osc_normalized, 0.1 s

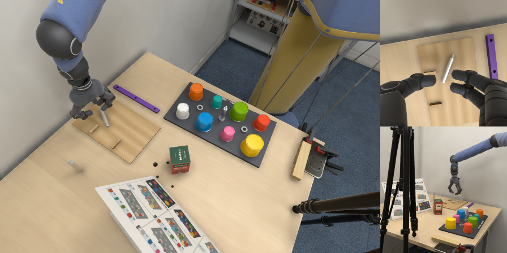R 398 -1011 98, -10 -11 -99, -73 68 -1, 29, tips 0 -26 158, 15 25 160, -15 25 160. Base. Camera 831 -668 783, -49 4 -87, -4 100 7

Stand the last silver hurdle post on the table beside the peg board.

[-0.049, -0.002, -0.045, 0.039, -0.052, -0.125, 0.62, 0.000, 0.000, 0.000, 0.000, 0.000, 0.000, 0.000, 0.000, 0.000, 0.000, 0.000, 0.000]
